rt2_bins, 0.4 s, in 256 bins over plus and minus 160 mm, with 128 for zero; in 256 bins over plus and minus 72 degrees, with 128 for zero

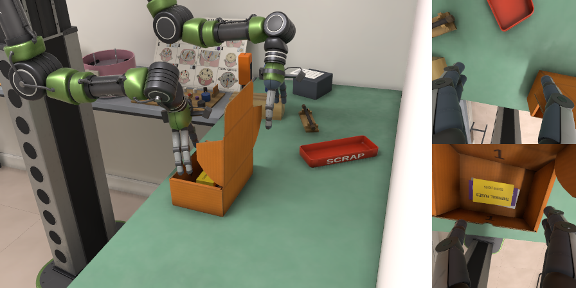R 488 -61 114, 17 1 -98, 38 -92 6, 126, tips 0 -75 145, 12 74 147, -12 74 147. L 605 213 149, -2 9 -100, 19 -98 -10, 126, tips 0 75 145, 12 -74 146, -12 -73 147. Base. Camera 1090 -875 696, -47 74 -48, 86 51 -5

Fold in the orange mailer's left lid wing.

0 128 128 128 128 128 128 0 128 128 128 128 128 128 128 128 128 128 128 128 128 128 128 0 128 128 128 128 128 128 128 128 128 128 128 128
